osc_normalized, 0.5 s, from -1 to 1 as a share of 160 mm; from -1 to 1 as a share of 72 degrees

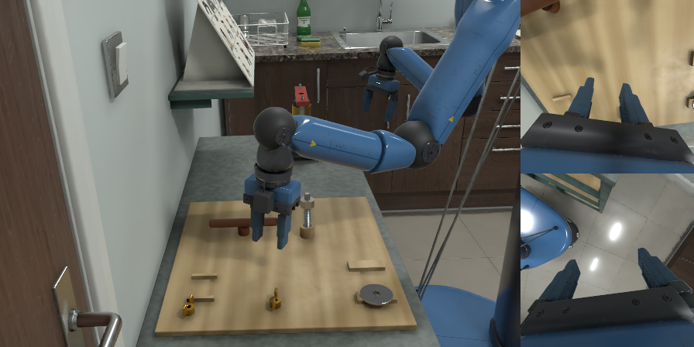R 307 -412 851, 15 1 -99, 72 -69 10, 94. L 513 497 885, 8 -4 -100, -96 27 -9, 42. Base. Camera 340 1360 1408, 19 -89 -40, -98 -19 -4

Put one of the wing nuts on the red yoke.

[0.000, 0.000, 0.000, 0.000, 0.000, 0.000, -1.00, -0.140, 0.599, -0.010, 0.012, 0.062, 0.216, 0.10, 0.000, 0.000, 0.000]
